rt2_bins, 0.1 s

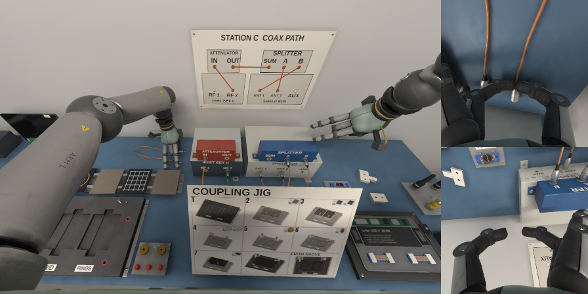R 547 -409 237, 38 0 -93, 2 100 0, 22, tips 0 -20 129, 23 99 133, 0 19 131, -23 103 129. L 658 201 2, -16 -12 -98, 99 -7 -15, 0, tips 0 11 128, 23 -103 129, 0 -5 130, -23 -89 140. Base. Head 0 49. Camera 133 -2 648, 66 0 -75, 0 -100 0

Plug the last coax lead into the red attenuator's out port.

0 128 128 128 128 128 128 211 128 128 128 128 128 128 128 128 128 128 128 128 128 128 144 128 128 128 255 128 128 128 128 129 129 128 129 127 128 129 128 128 128 128 128 128
